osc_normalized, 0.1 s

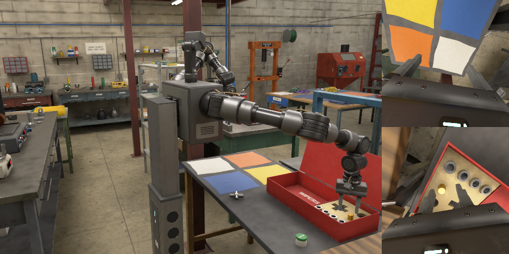R 486 -603 115, 0 0 -100, -64 76 0, 50. L 422 241 321, 0 0 -100, -100 6 0, 110. Base. Camera -575 -1353 773, 40 88 -25, 91 -42 -3

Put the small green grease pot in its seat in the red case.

[-0.100, 0.015, 0.010, -0.001, -0.001, -0.040, 0.09, 0.000, 0.000, 0.000, 0.000, 0.000, 0.000, -1.00, 0.000, 0.000, 0.000]
